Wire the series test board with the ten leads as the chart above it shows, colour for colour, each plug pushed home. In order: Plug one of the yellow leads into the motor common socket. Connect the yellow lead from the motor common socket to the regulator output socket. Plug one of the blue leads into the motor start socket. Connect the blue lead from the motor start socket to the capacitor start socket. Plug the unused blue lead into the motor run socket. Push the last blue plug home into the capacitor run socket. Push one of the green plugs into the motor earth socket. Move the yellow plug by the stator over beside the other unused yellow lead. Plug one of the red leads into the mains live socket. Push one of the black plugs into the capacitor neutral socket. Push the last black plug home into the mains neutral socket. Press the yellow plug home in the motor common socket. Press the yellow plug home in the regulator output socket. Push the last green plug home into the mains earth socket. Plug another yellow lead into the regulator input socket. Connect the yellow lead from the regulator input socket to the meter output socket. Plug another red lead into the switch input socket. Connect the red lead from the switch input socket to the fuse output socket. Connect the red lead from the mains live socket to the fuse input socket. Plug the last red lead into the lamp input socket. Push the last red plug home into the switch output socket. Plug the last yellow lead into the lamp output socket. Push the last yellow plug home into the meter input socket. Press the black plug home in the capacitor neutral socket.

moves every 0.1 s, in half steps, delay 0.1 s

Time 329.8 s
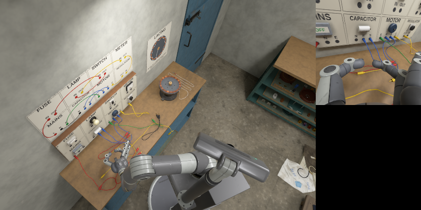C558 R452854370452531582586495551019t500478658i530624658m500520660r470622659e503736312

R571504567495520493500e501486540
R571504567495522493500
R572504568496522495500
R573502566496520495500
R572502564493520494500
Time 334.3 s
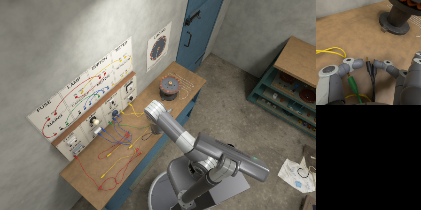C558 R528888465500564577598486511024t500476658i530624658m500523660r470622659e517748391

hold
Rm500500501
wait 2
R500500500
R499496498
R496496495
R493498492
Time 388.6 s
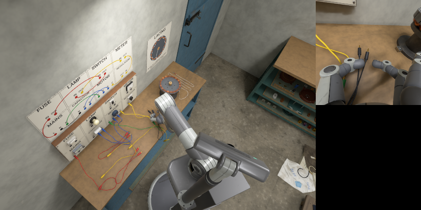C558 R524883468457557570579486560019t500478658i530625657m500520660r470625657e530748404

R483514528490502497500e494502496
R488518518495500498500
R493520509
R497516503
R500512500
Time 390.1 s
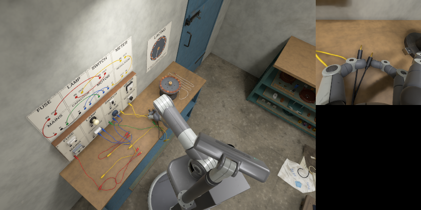C558 R520889474459563567579488560010t500483657i530625657m500516660r470623658e529752404

Rt500498501m500499500
Rt500504497i500498502m500491495r500499500
Rt500510494i500495505m500482489r500496503
R498502501t500515491i500491507m500475484r500492506
R497496499i500492507r500490508
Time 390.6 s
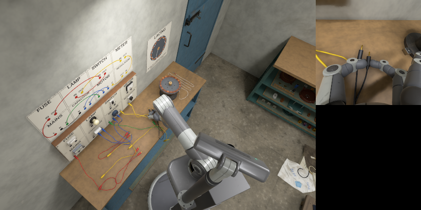C558 R520889474460563567579487560006t500484657i530623659m500513660r470622659e529752404

R497490499i500492506r500490508
R497488499t500516491i500492506m500475483r500493506
R500486500t500516490i500492505r500496503
Ri500492505m500474482r500497502
Rt500513492i500493504m500478486r500497502
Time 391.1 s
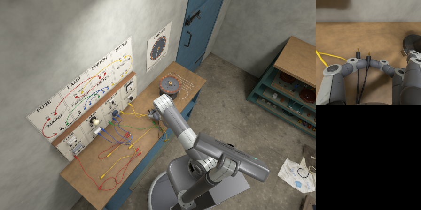C558 R520886474459563567579488560005t500485658i530609669m500513661r470610669e529749403

Rt500510495i500492505m500483490r500496502
Rt500508496i500493504m500486492
Ri500496502r500497501
R500498500i500499500r500495502
R501490497i500499500r500494503
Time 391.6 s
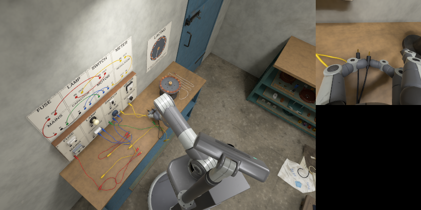C558 R520886474459562566579488560005t500485658i530599675m500513661r470605672e530749404

R504480494i500499500r500493503
R508466488501500502500i500498501r500494503e505470490
R511450485504498505500i500497501r500495502e508462488
R506436487511494511500e520460496
R502428488517492515500t500510494m500484490e532464505
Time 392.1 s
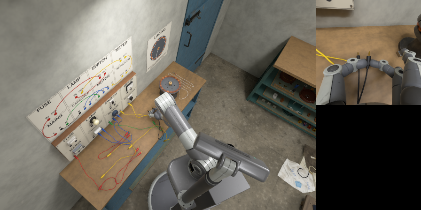C558 R521878472458561567579489560005t500485658i530597676m500513661r470596676e531742402

R500424489521490520500t500511493m500482489e539472513
R496420491524488523500t500513492m500479487e547480520
R494420491525486527500t500514491m500477485e551488527
R495420493524486529500t500516490m500475483e554492528
R498420494524488527500t500517489m500474482
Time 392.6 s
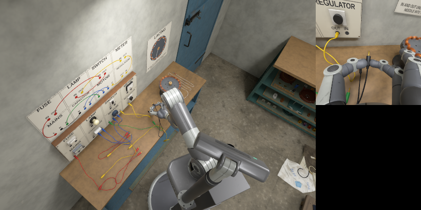C558 R521856469442538572575491566005t500485659i530595676m500513661r470594676e541734405

R498422494524488527500
R499422498522488530500
R501422502522488530500e562500527
R503422501524488527500e561502523
R500420500522488530500e564502522
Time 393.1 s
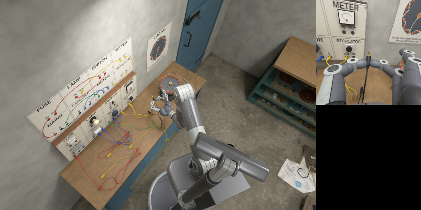C558 R520833468429507570570495572005t500485659i530595676m500513661r470594676e557731411

R503418501523488532500e566504521
R503418503522488530500e565504518
R501418504520490529500e563500512
R501416502520490529500e554494507
R503412501516492524500
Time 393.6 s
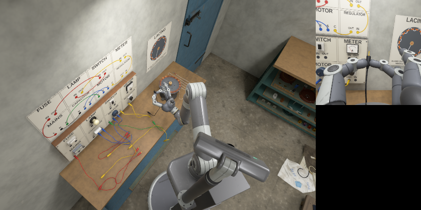C558 R520810468425474561563499578005t500485659i530595676m500513661r470594676e573730415

R501412502512494519500
R500410500510496513500t500515490i500499500m500476484
R500408500506496509500t500514491m500478486r500499500e507444458
R500408500t500510493i500497501m500483490r500497501e496434446
R500408500503500501500t500509494m500485491r500498501e494432440
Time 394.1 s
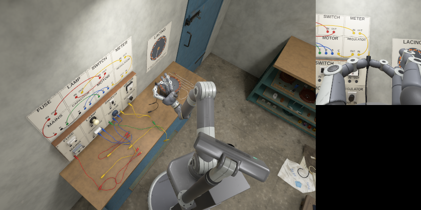C558 R520785468427457554559500581005t500485659i530594676m500513661r470594676e581719408

R502412499t500511493i500500501m500483489r500500501e495436438
R500416500501500502500t500510494m500484490e496442435
R500426500t500508495i500501500m500487492r500501500e496452441
R500434500t500510494m500484491
R500442500t500508495m500487492
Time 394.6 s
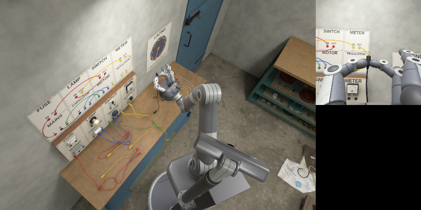C558 R520761468427456553559500581005t500485659i530593677m500513661r470593677e579702391

R501446502i500501499r500501499
R500448500
R500448500
R500448500
R500448500
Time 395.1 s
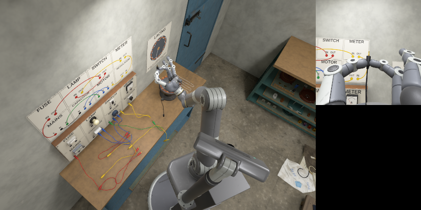C558 R520746468427456553559500581005t500485659i530594676m500513661r470594677e580693378

R500452500
R500456500
R502468499
R502480499
R500492500
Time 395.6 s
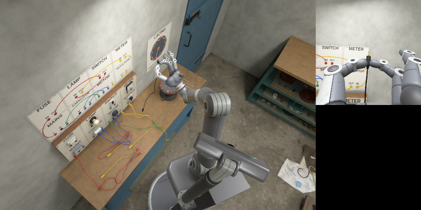C558 R520734468427456553559500581005t500485659i530594676m500513661r470594676e581689368

hold
R500498500
hold
hold
hold
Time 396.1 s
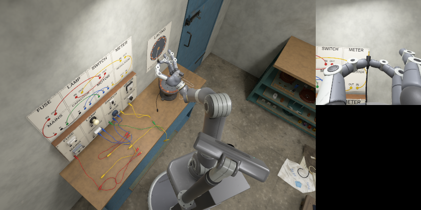C558 R520732468427456553559500581005t500485659i530594676m500513661r470594676e582688367

hold
hold
hold
hold
hold
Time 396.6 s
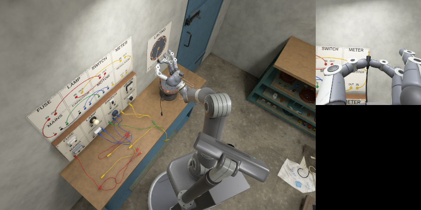C558 R520732468427456553559500581005t500485659i530594676m500513661r470594676e582688367

hold
R500500500
hold
hold
hold
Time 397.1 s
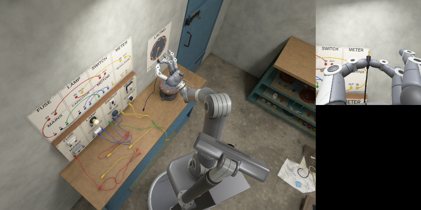C558 R520732468427456553559500581005t500485659i530594676m500513661r470594676e582688367

hold
R500500500
hold
hold
hold
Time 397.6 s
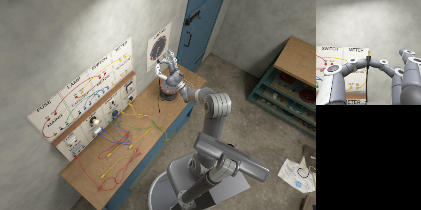C558 R520733468427456553559500581005t500485659i530594676m500513661r470594676e582688367

hold
hold
hold
hold
hold
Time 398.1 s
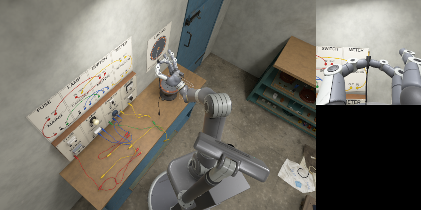C558 R520733468427456553559500581005t500485659i530594676m500513661r470594676e582688367

hold
hold
hold
hold
hold
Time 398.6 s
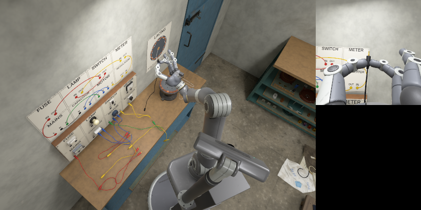C558 R520733468427456553559500581005t500485659i530594676m500513661r470594676e582688367

hold
hold
hold
hold
hold
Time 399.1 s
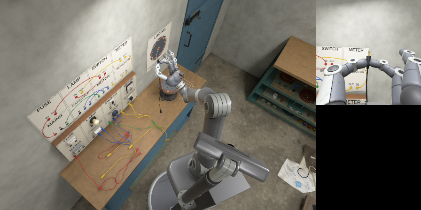C558 R520733468427456553559500581005t500485659i530594676m500513661r470594676e582688367

hold
hold
hold
hold
hold
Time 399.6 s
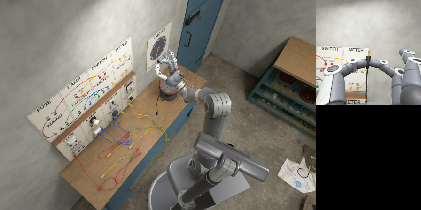C558 R520733468427456553559500581005t500485659i530594676m500513661r470594676e582688367

hold
hold
hold
hold
hold
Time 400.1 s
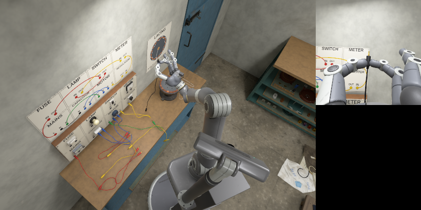C558 R520733468427456553559500581005t500485659i530594676m500513661r470594676e582688367

hold
hold
hold
hold
hold
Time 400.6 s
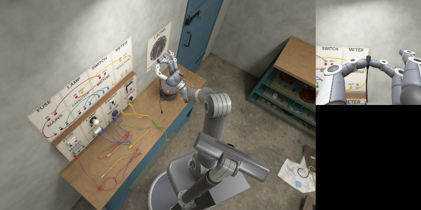C558 R520733468427456553559500581005t500485659i530594676m500513661r470594676e582688367

hold
hold
hold
hold
hold
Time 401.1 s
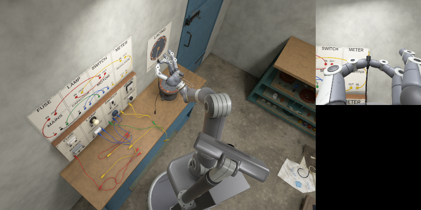C558 R520733468427456553559500581005t500485659i530594676m500513661r470594676e582688367

hold
hold
hold
hold
hold
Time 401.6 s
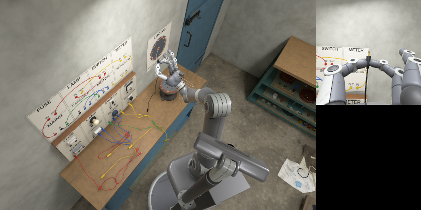C558 R520733468427456553559500581005t500485659i530594676m500513661r470594676e582688367

hold
hold
hold
hold
hold
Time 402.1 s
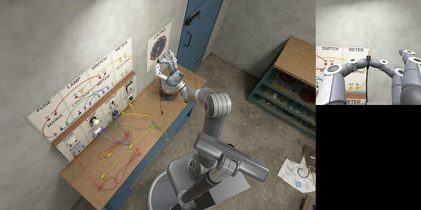C558 R520733468427456553559500581005t500485659i530594676m500513661r470594676e582688367

hold
hold
hold
hold
hold
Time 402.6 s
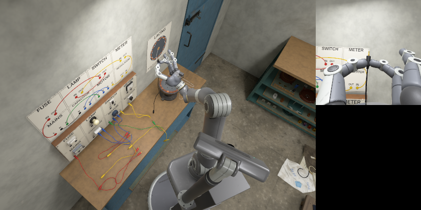C558 R520733468427456553559500581005t500485659i530594676m500513661r470594676e582688367

hold
hold
hold
hold
hold
